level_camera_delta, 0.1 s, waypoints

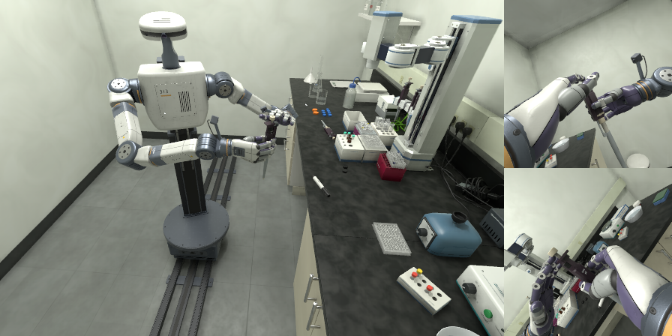R 70 440 786, 82 1 57, 57 0 -82, 12, tips 16 32 124, 21 59 125, 4 59 124, -12 58 122, -28 56 109. L 77 441 834, -35 43 -83, -1 89 46, 31, tips 69 -87 87, 30 -127 111, 7 -139 115, -20 -129 111, -45 -109 96. Base. Camera 705, 1 58 81, 100 -1 0

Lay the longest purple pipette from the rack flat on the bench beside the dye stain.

R500499500501500500488t501520493i500489496m500499499r500497498l500500500 L504500509500500500501t500499500i501498498m499498499r499498499l500498499 B501501500
